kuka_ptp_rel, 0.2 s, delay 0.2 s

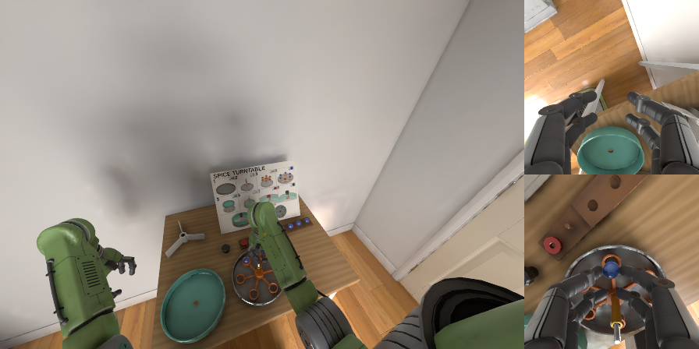R joints -15 -17 69 58 125 141 -100, 471 -90 61, 0 0 -100, -50 -87 0, 21, tips 18 -19 147, 18 18 147, -18 13 145, -18 -14 145. L joints 28 -15 82 46 119 149 -109, 450 396 119, 0 0 -100, 94 -34 0, 42, tips 19 29 146, 18 -29 146, -18 -29 146, -18 29 146. Torso joints 744. Base. Camera 118 -16 754, 77 -16 -61, -20 -98 0

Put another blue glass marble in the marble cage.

R: PTP_REL {A1 0.00, A2 0.12, A3 -0.88, A4 0.37, A5 0.56, A6 -0.75, A7 0.56}
R: GRIP(7.0)
R: SET_thumb({thumb_x 0.0, thumb_y -1.3, thumb_z 0.1})
R: SET_index({index_x 0.0, index_y 1.3, index_z 0.3})
R: SET_middle({middle_x 0.0, middle_y 0.9, middle_z 0.5})
L: GRIP(42.5)
